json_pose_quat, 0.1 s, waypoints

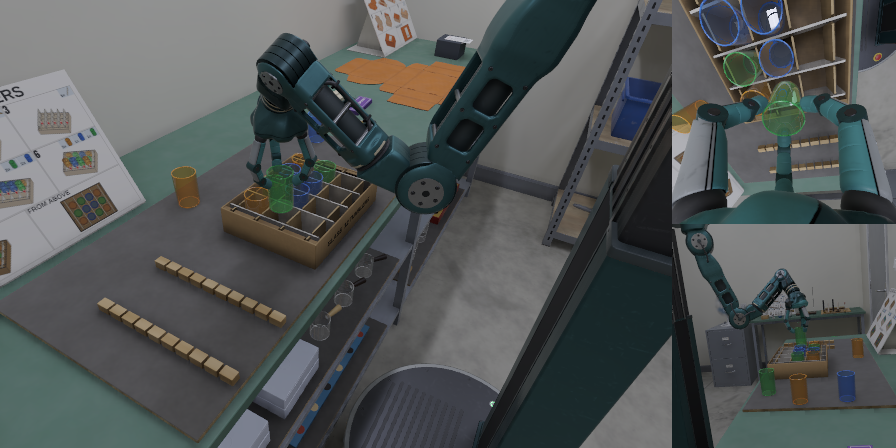R 449 52 154, 5 -6 -100, -70 71 -7, 44, tips 0 -30 152, 26 15 152, -26 15 152. Base. Camera 57 622 569, 34 -72 -61, -88 -47 5
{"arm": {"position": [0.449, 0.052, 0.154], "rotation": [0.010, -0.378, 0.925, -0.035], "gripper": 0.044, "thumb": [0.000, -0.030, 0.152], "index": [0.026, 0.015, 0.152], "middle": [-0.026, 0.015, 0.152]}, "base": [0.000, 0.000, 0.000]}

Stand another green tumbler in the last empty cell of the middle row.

{"arm": {"position": [0.449, 0.052, 0.130], "rotation": [0.014, -0.378, 0.925, -0.033], "gripper": 0.029, "thumb": [0.000, -0.019, 0.148], "index": [0.012, 0.007, 0.147], "middle": [-0.013, 0.008, 0.147]}}
